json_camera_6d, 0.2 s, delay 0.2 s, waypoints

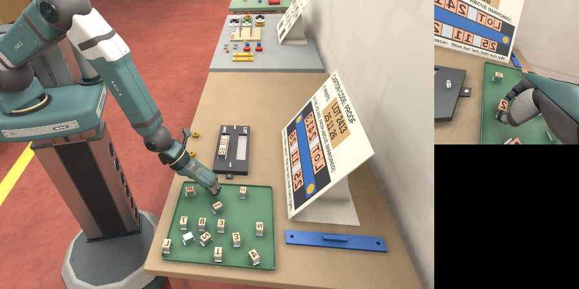R -17 139 847, 23 60 77, 77 38 -52, 11, tips 15 29 125, 15 64 126, 6 44 70. Base. Camera 671, -5 -77 -63
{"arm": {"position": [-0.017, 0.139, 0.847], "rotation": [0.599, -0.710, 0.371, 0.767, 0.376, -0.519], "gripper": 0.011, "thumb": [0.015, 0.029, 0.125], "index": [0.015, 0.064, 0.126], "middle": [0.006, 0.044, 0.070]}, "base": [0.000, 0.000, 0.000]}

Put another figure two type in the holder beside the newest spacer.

{"arm": {"position": [-0.018, 0.131, 0.840], "rotation": [0.608, -0.716, 0.344, 0.755, 0.385, -0.531], "gripper": 0.000, "thumb": [0.016, 0.033, 0.123], "index": [0.016, 0.060, 0.125], "middle": [0.006, 0.044, 0.071]}, "base": [-0.001, 0.000, 0.000]}
